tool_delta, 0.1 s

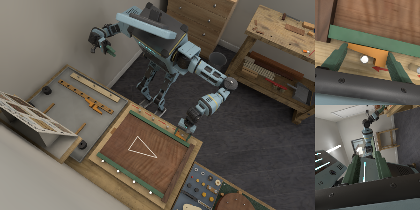R -223 1034 957, 76 0 -65, 0 100 0, 31. L 268 1212 419, -22 90 -37, -86 0 51, 79. Base. Camera 1267, 8 88 47, 100 -9 0

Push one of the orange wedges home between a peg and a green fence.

R500500500 L501489500500500500491 B500500500
